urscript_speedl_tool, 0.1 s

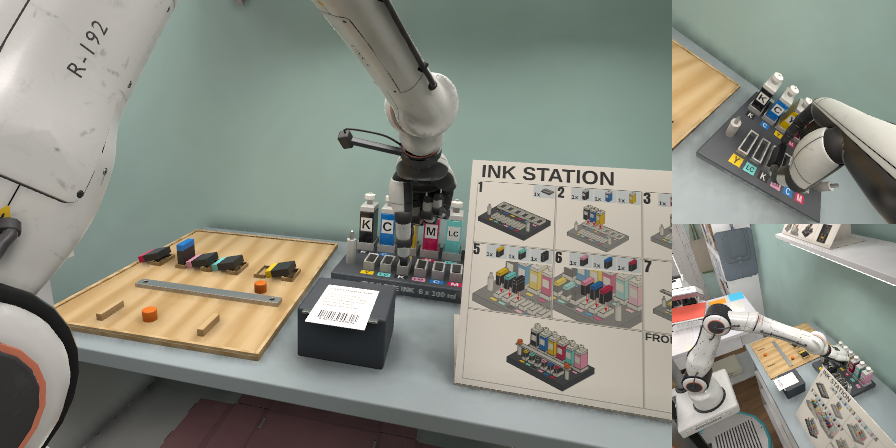R 139 266 781, 1 100 1, 27 -1 96, 29, tips 21 33 177, 22 102 178, 9 63 91, -14 60 80, -31 58 73. Base. Camera 347, 1 28 96, 100 -2 0

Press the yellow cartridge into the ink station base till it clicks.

speedl(in_tool([0.107, -0.032, -0.087, 0.01, -0.47, -0.08]), a=5)
rq_move(185)
set_thumb([0.000, 0.011, 0.000])
set_index([-0.001, -0.023, 0.000])
set_middle([0.000, -0.004, 0.022])
set_ring([0.000, 0.017, -0.015])
set_little([0.001, -0.005, 0.047])
set_base([0.000, 0.000, 0.00])
